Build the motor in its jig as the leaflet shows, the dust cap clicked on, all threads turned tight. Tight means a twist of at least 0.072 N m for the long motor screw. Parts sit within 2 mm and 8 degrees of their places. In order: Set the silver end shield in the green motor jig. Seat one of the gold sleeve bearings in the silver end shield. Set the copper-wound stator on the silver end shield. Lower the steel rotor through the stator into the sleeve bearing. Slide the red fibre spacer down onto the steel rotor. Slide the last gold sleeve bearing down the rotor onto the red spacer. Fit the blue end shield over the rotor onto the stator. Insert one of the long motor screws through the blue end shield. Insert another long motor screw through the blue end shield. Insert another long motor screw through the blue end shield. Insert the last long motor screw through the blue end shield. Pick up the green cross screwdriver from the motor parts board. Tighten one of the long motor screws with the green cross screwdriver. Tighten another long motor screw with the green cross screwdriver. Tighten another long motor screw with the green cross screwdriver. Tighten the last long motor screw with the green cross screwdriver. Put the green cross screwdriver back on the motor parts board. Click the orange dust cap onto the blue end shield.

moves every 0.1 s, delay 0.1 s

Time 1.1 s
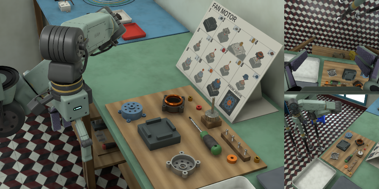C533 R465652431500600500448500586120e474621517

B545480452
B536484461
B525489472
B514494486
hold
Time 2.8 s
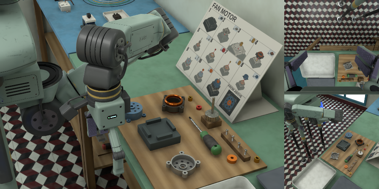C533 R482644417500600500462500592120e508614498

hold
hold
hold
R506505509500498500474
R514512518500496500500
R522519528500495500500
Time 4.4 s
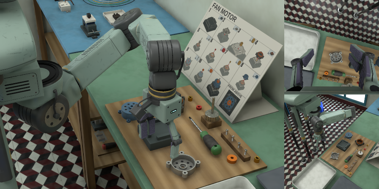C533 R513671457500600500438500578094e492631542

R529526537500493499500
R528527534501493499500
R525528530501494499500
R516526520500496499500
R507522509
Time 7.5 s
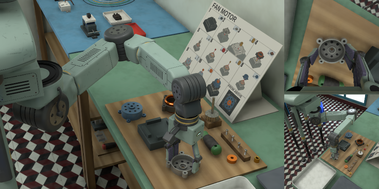C533 R530705477500600500427500568070e483651555

hold
hold
hold
R500489501
R499477503500501500500
R495468511500504501500
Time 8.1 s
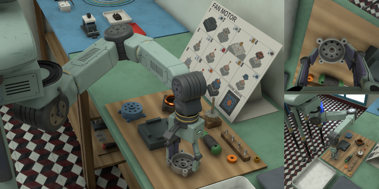C533 R530702477500600500427500569070e483650554

R490465521500507501500
R485471532500511500500e466485516
R481479540500514500500e455485519
R479484543500515500500e448484518
R479486544501515501500e448486515
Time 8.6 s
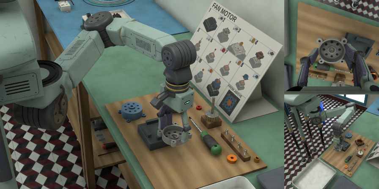C533 R523688493500600500441501581070e469642561

R480489541501514501500e454495512
R481494539500513500500e454493507
R488504526500509500500e468495504
R494513513501505501500
R499511503
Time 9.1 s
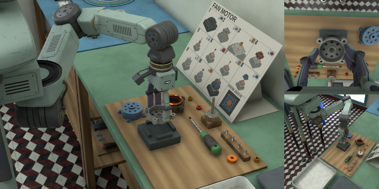C533 R513685511500600500460500592070e444638567

R500505501500500500500
hold
hold
R500508500
R500515500500501500500
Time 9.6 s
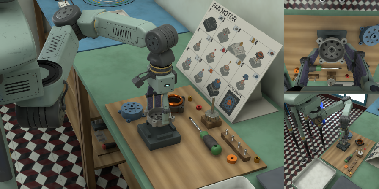C533 R513688512500600500461500592070e443640567

R500518500
R500516500
R500513500
R500511500
R500507500
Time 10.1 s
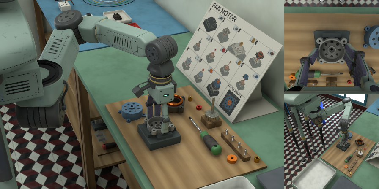C533 R513697512500600500462500592070e443644568

hold
hold
R500500500500500500513
hold
hold
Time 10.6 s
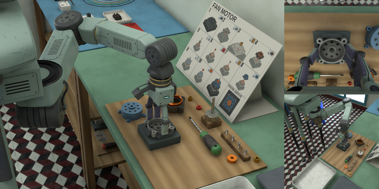C533 R513698512500600500462500592071e443645568

hold
hold
hold
R501493500
R501481501
R506474510500498500500
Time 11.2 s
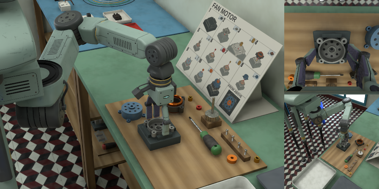C533 R513698512500600500462500592083e443645568

R514474525500495500500
R522483538500492500460
R526495545500491500460
R527503547500491500460
R528505549501490500500
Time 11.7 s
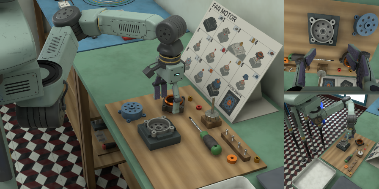C533 R522687527500600499452500588083e443641567

R528505549501490500500
R528505549501491499460
R528507548501491499460
R526509545501491499465
R522514537502492499500
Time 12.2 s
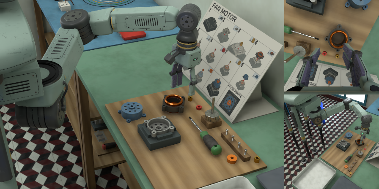C533 R537689553499600499438501578058e449644567

R513520523
R505518509501498500500
R502509503
hold
hold
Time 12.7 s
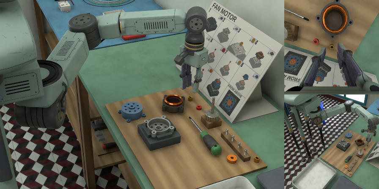C533 R543696564500600500432500573032e454647567

R500501499
hold
hold
R499500500
hold
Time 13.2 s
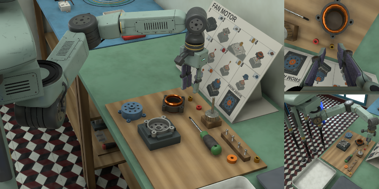C533 R543697564500600500432500573032e454647567

hold
hold
R501507501
R502514502
R501518501
R501517500
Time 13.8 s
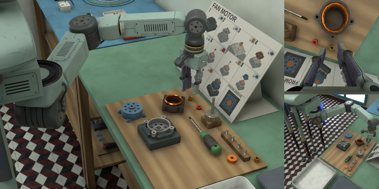C533 R543699564500600500432500573032e454648567

R500516500
R500513500
R500507500
hold
hold
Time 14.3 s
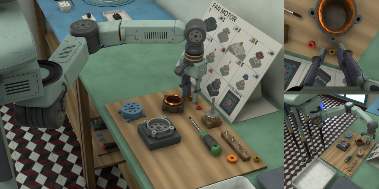C533 R543707564500600500432500573032e453652567

R500500500500501500475
hold
hold
hold
hold
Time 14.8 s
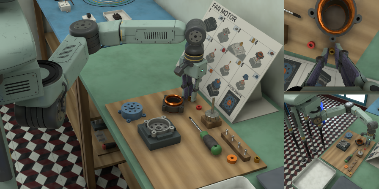C533 R543707564500600500432500574014e453652567

hold
hold
hold
hold
hold
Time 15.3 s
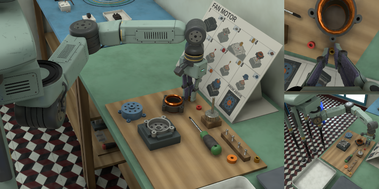C533 R543707564500600500432500574013e453652567

hold
hold
R500499501
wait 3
R500488500
R499476499
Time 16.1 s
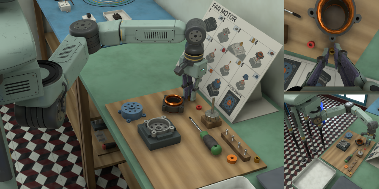C533 R543707564500600500432500574013e453652567

R496464493
R491461485
R484469472
R478482463
R475489457
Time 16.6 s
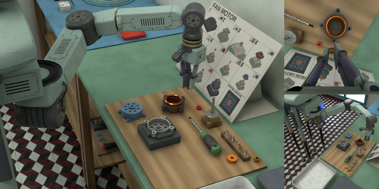C533 R539690558500600500432500574013e451643567

R475492456
R474493455
R474493455
R474493456
R475494456
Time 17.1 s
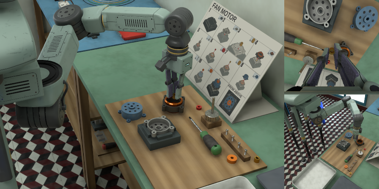C533 R526685534500600501432500574013e443639567

R475496456
R478500461499501500500
R485509473
R492516486
R498513495
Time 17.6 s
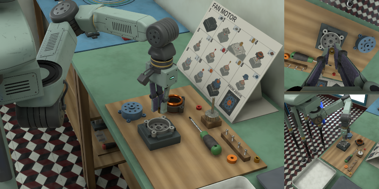C533 R514685513501600501433500574013e442636566

hold
hold
hold
R500508500e498499500
R500515499e499503501
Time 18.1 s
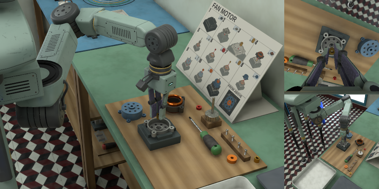C533 R513688512500600500433500574013e442638567

R500519499
R500518500
R500516500
R500511500
R499506500
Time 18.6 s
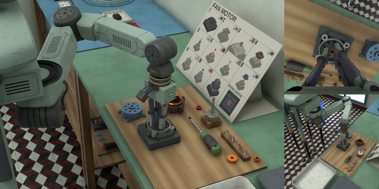C533 R513698512500600500433500574013e442641567

hold
hold
R500502500500500501510
R500502500500500501507
hold
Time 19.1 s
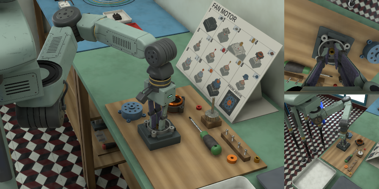C533 R513698512500600500433500574016e442641568

hold
R500498500
R500494501
R500491501
R500491500
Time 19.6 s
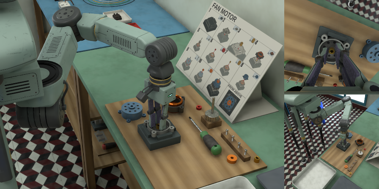C533 R513697512500600500433500574020e442641567

R500493500
hold
hold
R500500500500500500480
hold
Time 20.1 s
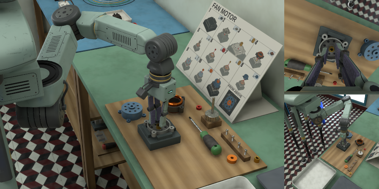C533 R513694512500600500433500574020e442640567

hold
hold
hold
hold
R500501500
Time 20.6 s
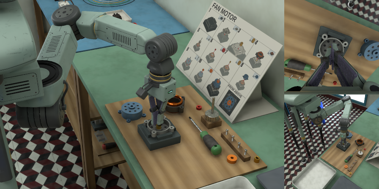C533 R513694512500600500433500574000e442640567

R500503500
R500506500
R500507500
R500507500
R500507500
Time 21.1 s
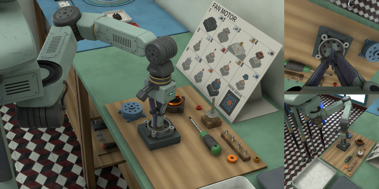C533 R513696512500600500433500574000e442641567

R500510500
R500511500
R500514500
hold
hold
R500503500
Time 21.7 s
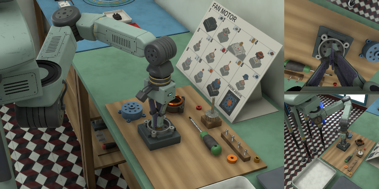C533 R513697512501600500433500574000e442641567

R500489500
R500470500500499500500
R501455503500498500500
R506461517500492500500
R511476532500484500540
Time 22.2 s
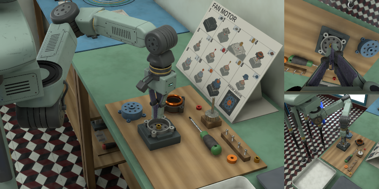C533 R513686513500600500432500573000e441636566

R515494542500479500540
R516507546500477500540
R517513548500476500540
R516514548501476500540
R516517546501477500540
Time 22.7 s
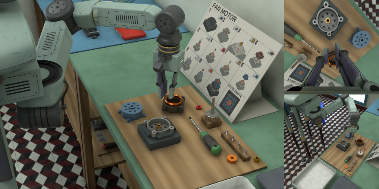C533 R521683534500600499410500544022e437635566

R515520540501479500540
R510522526501487500540
R505521513501493499540
R501513503501498499540
R500504500
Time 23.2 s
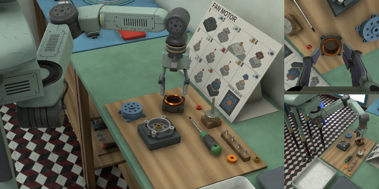C533 R527693551500600500401500515066e439639567

R500501500500500500500
hold
R500500500
R500501500
R501507500
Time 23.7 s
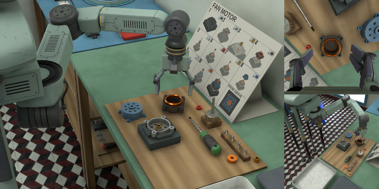C533 R527694552500600500401500514097e438640567

R501515501500501500500
R501519501
R501520500
R500518500
R500514500
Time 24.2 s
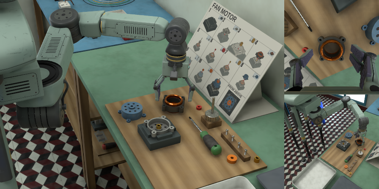C533 R528700552500600500401500515097e439643568

R500508500
hold
hold
R500499500500500500468
hold
